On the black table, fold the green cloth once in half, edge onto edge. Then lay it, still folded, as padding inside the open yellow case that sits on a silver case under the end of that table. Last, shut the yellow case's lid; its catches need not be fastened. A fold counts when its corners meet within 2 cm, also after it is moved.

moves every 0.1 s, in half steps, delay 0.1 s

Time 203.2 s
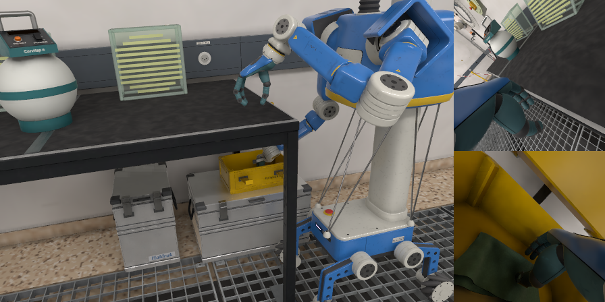C522 R534704671497598518480482596040t515519625i521574625m504574625e606609635 L518565506500600500598500481038t515480624i521427625m504427625e586551439

hold
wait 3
R502502502t500499499
hold
R500502500t500498500
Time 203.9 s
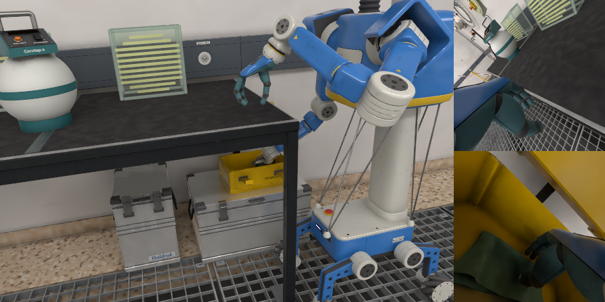C522 R534705670496598518480482596039t515520624i521574625m504574625e605609635 L518565506499600500598501481038t515480624i521427625m504427625e586551439

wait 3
Rt501498500
hold
Rt502497501
hold
hold
R508488501
R519478504
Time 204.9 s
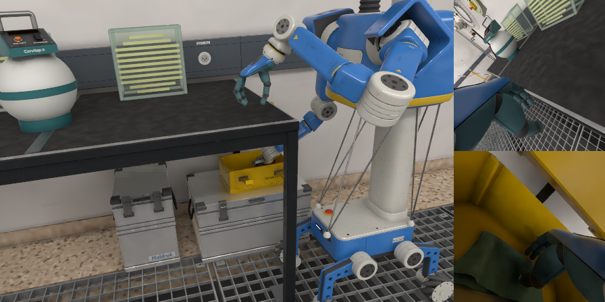C522 R534705670497598517480482596040t515520624i521574625m504574625e606609635 L518565506499600500598501481038t515480624i521427625m504427625e586551439

R539478509
R560486511t499501500
R564496511e554486516
R556504510e540488517
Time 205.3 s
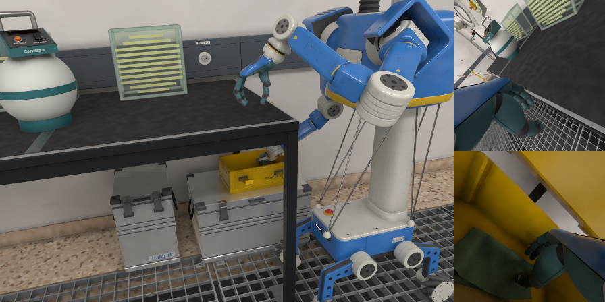C522 R543702672497598518480482596041t516518625i521574625m504574625e617607637 L518565506500600500598500481038t515480624i521427625m504427625e586551439

R537512508
R525518503498500500500
R510512501
R504504502
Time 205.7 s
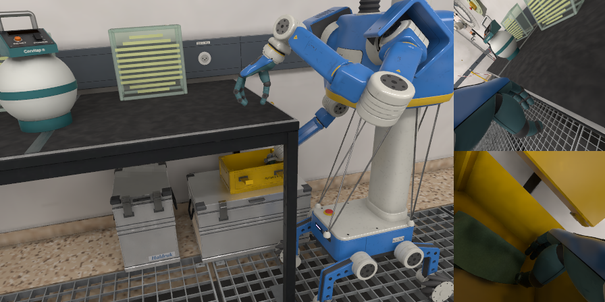C522 R550704673496598517480483596041t515519625i521574625m504574625e619606638 L518565506500600500598500481038t515480624i521427625m504427625e586551439

hold
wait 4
R498498500
hold
hold
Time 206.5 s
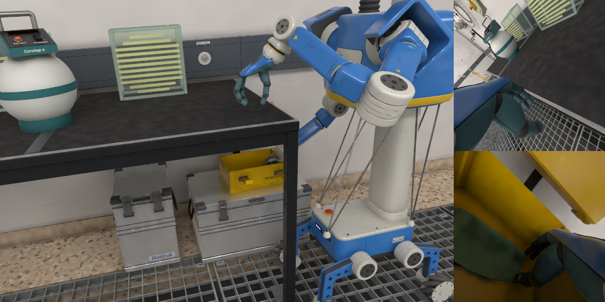C522 R550705673496598517480483597041t515519625i521574625m504574625e619606638 L518565506500600500598500481038t515480624i521427625m504427625e586551439

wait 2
R502502500
R502504500
R500506500
hold
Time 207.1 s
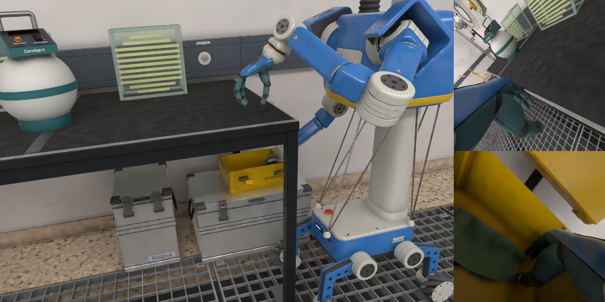C522 R550705673496598517480483596040t515519625i521574625m504574625e619606638 L518565506499600500598501481038t515480624i521427625m504427625e586551439

R502502502t501500499
hold
hold
hold
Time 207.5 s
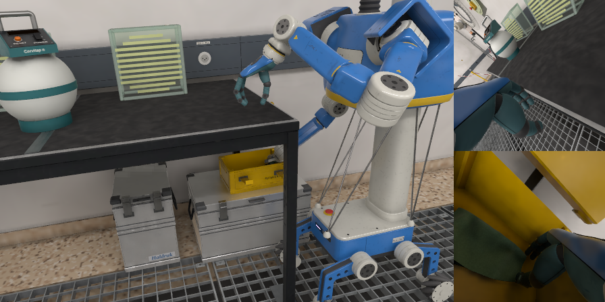C522 R550705673496599517480483597040t515519624i521574625m504574625e619606638 L518565506500600500598500481038t515480624i521427625m504427625e586551439

hold
R498500504t501500501
R497500506
R493500511
R493502513
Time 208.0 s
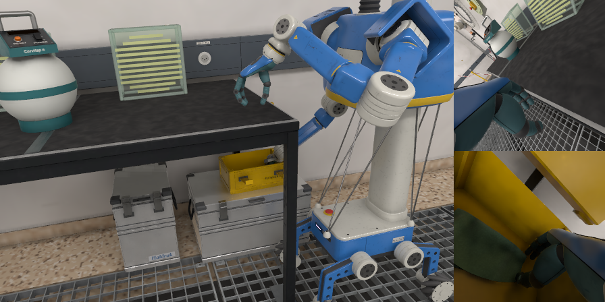C522 R549705674496599517480483597040t515519624i521574625m504574625e618606638 L518565506499600500598501481038t515480624i521427625m504427625e586551439

R492500515
R492500515
R491500513
R495498509
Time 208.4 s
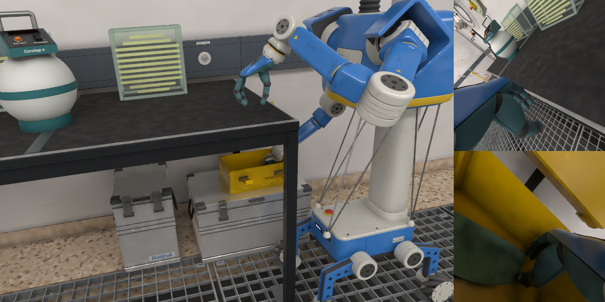C522 R547705677496599517480483597040t515519624i521574625m504574625e616606640 L518565506500600500598500481038t515480624i521427625m504427625e586551439

R498500504
hold
Rt499500500
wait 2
R507492491
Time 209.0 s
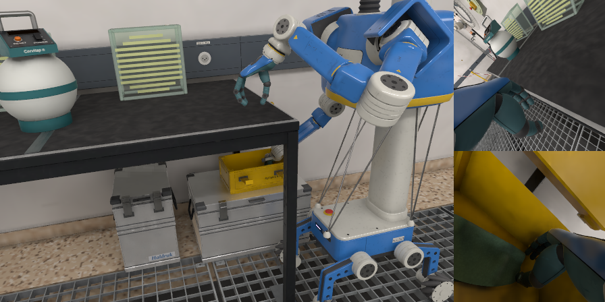C522 R546705678496599517480483597040t515519624i521574625m504574625e616606640 L518565506499600500598500481038t515480624i521427625m504427625e586551439

R514486482502502500500
R517494478
R516506480
R509508487
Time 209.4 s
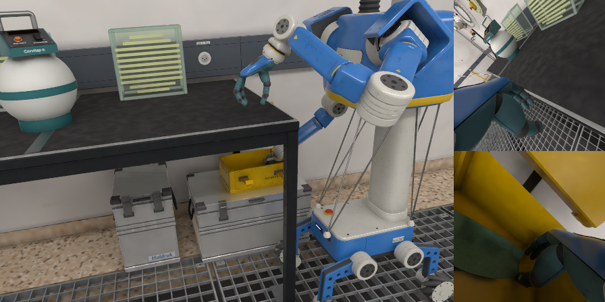C522 R549705674497598518481482597040t515519624i521574625m504574625e619607638 L518565506500600500598500481038t515480624i521427625m504427625e586551439

R503502496
hold
hold
hold
R500502500
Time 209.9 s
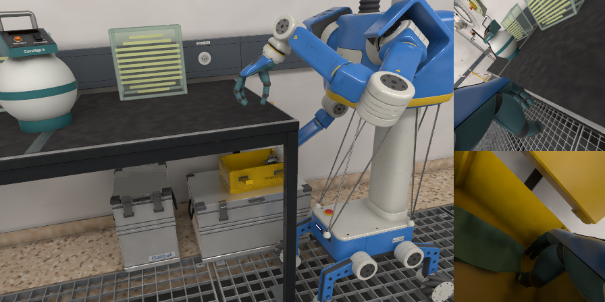C522 R550705673497598518481482597040t515519624i521574625m504574625e619607637 L518565506499600500598500481038t515480624i521427625m504427625e586551439

R500504500
R500506502t501500500
R502504502
hold
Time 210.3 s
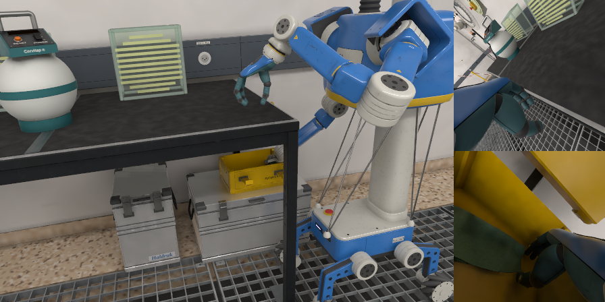C522 R550705673497598517481482597040t514520624i521574625m504574625e618607637 L518565506499600500598501481038t515480624i521427625m504427625e586551439

R502502500
Rt502499500
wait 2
R498486502500500500500
R492470503498498500500t502496500i500502500m500502500
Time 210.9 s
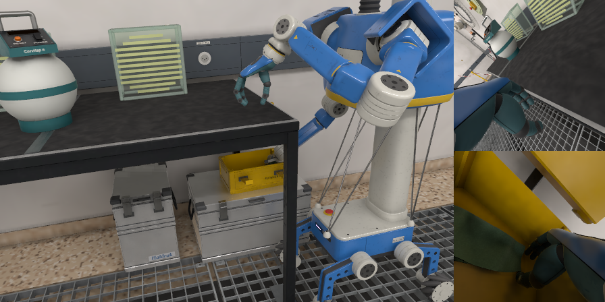C522 R550705673497598517481483597040t516519624i521574625m504574625e619607637 L518565506500600500598500481038t515480624i521427625m504427625e586551439

R472458499494492499500t500497500
R453456494490484497500t499497500i500503500m500504500
R440464489488480497500
R436476489490480497500i500502500
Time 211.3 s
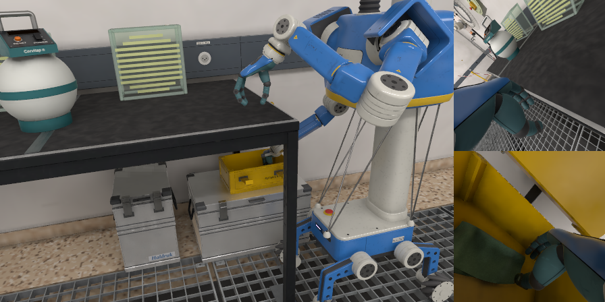C522 R541697672497599511472489595047t515516624i521577625m504578625e620605641 L518565506499600500598501481038t515480624i521427625m504427625e586551439

R438490487494482499500
R440498489496484498500
R452504490498486498500
R465502494498490500500e471500511
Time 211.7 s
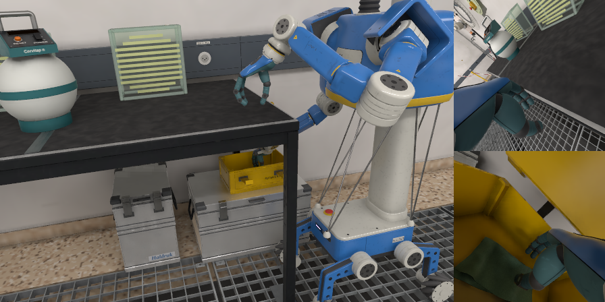C522 R529696669498600507461493592048t515516624i521578625m504579625e612606643 L517565506500600500598500481038t515480624i521427625m504427625e586551439

R484500498
hold
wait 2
R500498500
R498504502500498500500
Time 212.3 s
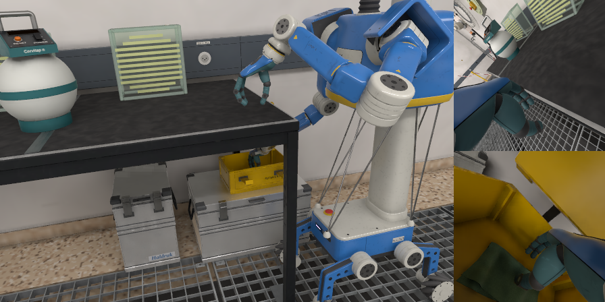C522 R527697669497600506459493591048t515516624i521578625m504579625e610606644 L518565506500600500598500481038t515480624i521427625m504427625e586551439

R497514506496498498500
R497522510494498497500
R495526509494498497500
R499526506494498499500
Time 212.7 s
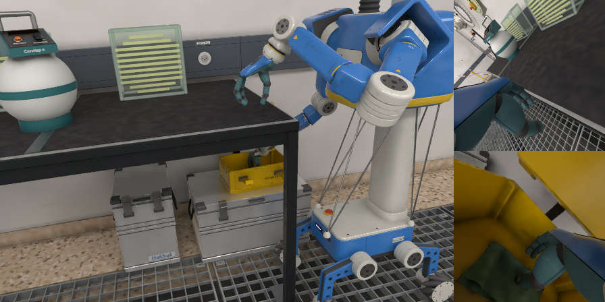C522 R526700670499600503458496591048t515516624i521578625m504579625e606606645 L518565506499600500598500481038t515480624i521427625m504427625e586551439

R498524504494498499500
R500516504
hold
hold
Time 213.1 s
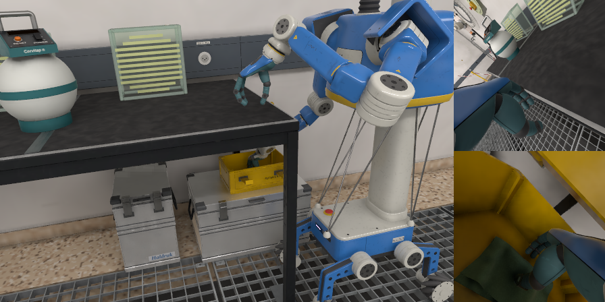C522 R526705671500600500457500590048t515516624i521578625m504579625e604606645 L518565506500600500598500481038t515480624i521427625m504427625e586551439

hold
Rt500512500i500488500m500488500
hold
Rt500502500i500499500m500499500
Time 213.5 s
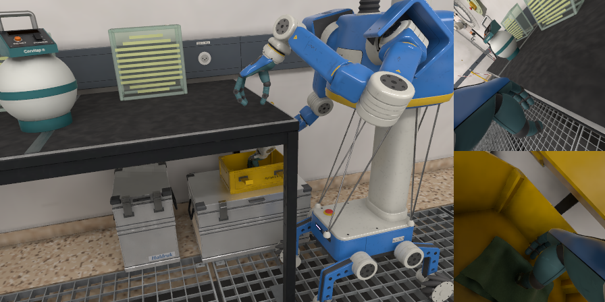C522 R526705671500600500457500590031t515524624i521570625m504570625e604606645 L518565506500600500598500481038t515480624i521427625m504427625e586551439

Rt500507499i500496499m500499499
Rt500500499i500498500m500499500
Rt500508499i500492499m500494499
Rt501512497i499490498m500493499
